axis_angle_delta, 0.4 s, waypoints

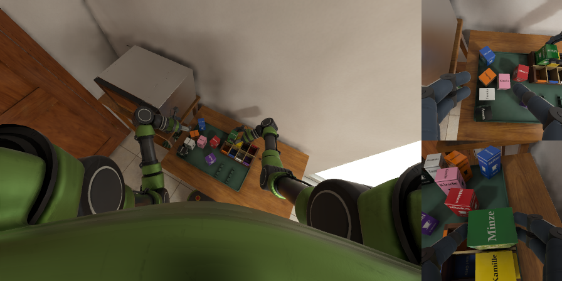R 533 -110 137, 31 65 -70, 90 -43 1, 56, tips 0 -37 145, 12 36 146, -12 36 146. L 482 186 325, 52 -27 -81, -46 -89 1, 58, tips 0 38 146, 12 -37 146, -12 -37 146. Base. Head 5 66. Camera 93 5 1017, 40 4 -91, 9 -100 0

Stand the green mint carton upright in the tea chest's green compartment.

right position: 0.1 0.1 -1.1; gripper: 4.1; thumb: 0.0 0.5 -0.1; index: 0.0 -0.4 -0.1; middle: 0.0 -0.5 -0.1
left position: 0.0 0.0 0.0; gripper: 5.8; thumb: 0.0 0.0 0.0; index: 0.0 0.0 0.0; middle: 0.0 0.0 0.0
